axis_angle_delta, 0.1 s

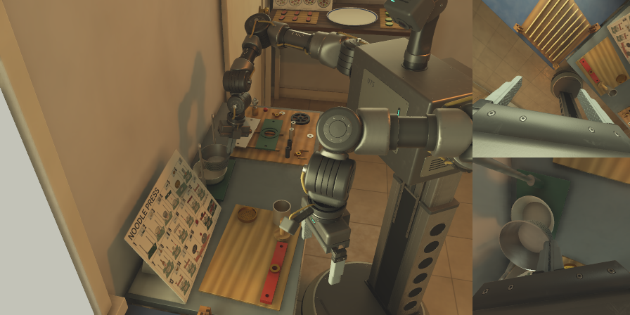R 470 -409 160, 22 -1 -98, -97 5 -22, 2. L 516 391 472, 0 0 -100, 0 -100 0, 110. Base. Camera 831 888 1168, -23 -76 -61, -95 31 -4

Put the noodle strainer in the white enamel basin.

right position: 1.4 -2.4 -3.6; rotation: -0.06 -0.08 -0.99 4.2; gripper: 0.0
left position: 0.0 0.1 0.0; rotation: -0.29 0.96 0.05 0.1
